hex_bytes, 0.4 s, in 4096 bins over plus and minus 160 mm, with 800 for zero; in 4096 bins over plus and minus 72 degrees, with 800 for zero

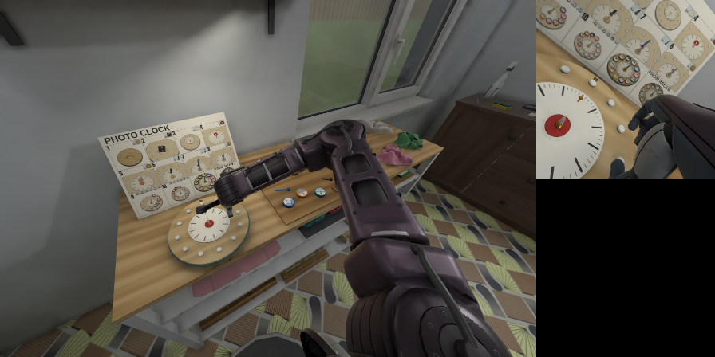R -135 473 375, 0 100 1, -37 -1 93, 25, tips 13 13 90, 14 66 91, 5 36 62, -8 34 54, -18 33 50. Base. Camera 553, 0 67 74, 100 0 0

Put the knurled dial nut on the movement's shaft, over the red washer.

27885092C7FC7F7915AE58008008008008008008008008008017FC817800800800800800800
